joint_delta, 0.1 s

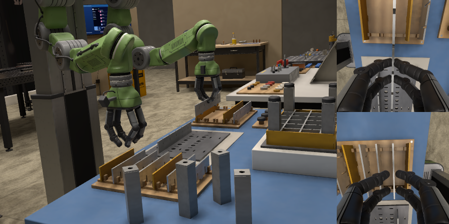R joints 26 -26 81 46 135 127 -71, 433 -368 109, 0 0 -100, -100 0 0, 10, tips 18 -13 146, 18 13 147, -18 13 146, -18 -13 146. L joints -7 -15 56 72 118 149 -54, 468 149 123, 0 1 -100, 100 0 0, 0, tips 18 6 145, 18 -7 146, -18 -6 145, -18 6 145. Torso joints 791. Base. Camera 988 -1152 385, -46 86 -21, 89 46 -7

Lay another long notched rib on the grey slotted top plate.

R501500500500501500500501t500500500i500499500m500500500r500500500 L413544463495502505586500t500470478i500543465m500542467r500458467 B500500500
